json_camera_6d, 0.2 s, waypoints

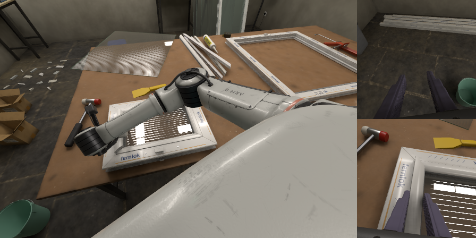R -265 33 606, -16 -10 98, 97 -18 14, 29. L -779 466 193, -59 74 30, -56 -65 51, 44. Base. Head -34 52. Camera 555, 0 -62 -78
{"right": {"position": [-0.265, 0.033, 0.606], "rotation": [-0.164, -0.979, -0.121, 0.974, -0.180, 0.137], "gripper": 0.029}, "left": {"position": [-0.779, 0.466, 0.193], "rotation": [-0.579, -0.132, -0.805, -0.559, -0.654, 0.509], "gripper": 0.044}, "base": [0.000, 0.000, 0.000], "head": [-0.600, 0.901]}

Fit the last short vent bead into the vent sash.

{"right": {"position": [-0.265, 0.033, 0.606], "rotation": [-0.159, -0.980, -0.124, 0.974, -0.176, 0.143], "gripper": 0.044}, "left": {"position": [-0.780, 0.466, 0.193], "rotation": [-0.579, -0.130, -0.805, -0.559, -0.655, 0.509], "gripper": 0.044}, "base": [0.000, 0.000, 0.000], "head": [-0.602, 0.900]}
